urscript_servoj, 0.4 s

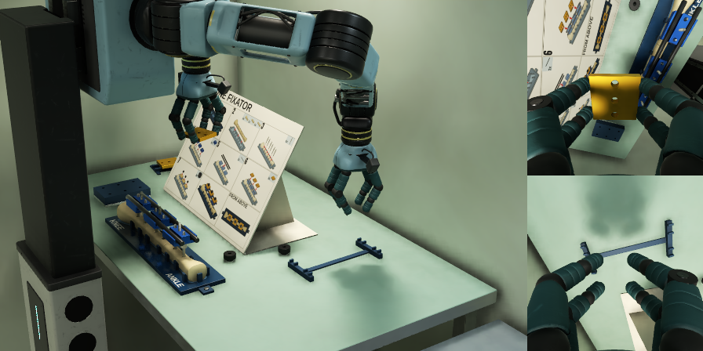R joints 90 59 -123 106 -100 59 63, 424 -279 140, 0 1 -100, -97 23 0, 24, tips 18 -20 131, 19 21 131, -19 20 131, -19 -20 131. L joints 103 11 -112 134 -94 68 -42, 225 9 248, 0 1 -100, -95 -30 0, 47, tips 19 31 131, 19 -32 131, -19 -32 131, -19 31 131. Torso joints 908. Base. Camera -518 -1436 795, 49 79 -37, 85 -53 0
servoj([1.5762, 1.0293, -2.1393, 1.8517, -1.7420, 1.0244, 1.1060]) # right
rq_move(200) # right
set_thumb([0.018, -0.020, 0.131]) # right
set_index([0.019, 0.021, 0.131]) # right
set_middle([-0.019, 0.020, 0.131]) # right
set_ring([-0.019, -0.020, 0.131]) # right
servoj([1.8022, 0.1936, -1.9526, 2.3306, -1.6345, 1.1802, -0.7324]) # left
rq_move(149) # left
set_thumb([0.019, 0.031, 0.131]) # left
set_index([0.019, -0.032, 0.131]) # left
set_middle([-0.019, -0.032, 0.131]) # left
set_ring([-0.019, 0.031, 0.131]) # left
set_torso([0.908])
set_base([0.000, 0.000, 0.0000])

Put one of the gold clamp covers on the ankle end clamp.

rq_move(198) # right
servoj([1.5856, 0.0807, -2.2120, 2.1616, -1.9560, 1.0458, -0.6581]) # left
rq_move(183) # left
set_thumb([0.019, 0.020, 0.128]) # left
set_index([0.019, -0.014, 0.127]) # left
set_middle([-0.019, -0.015, 0.127]) # left
set_ring([-0.019, 0.014, 0.127]) # left
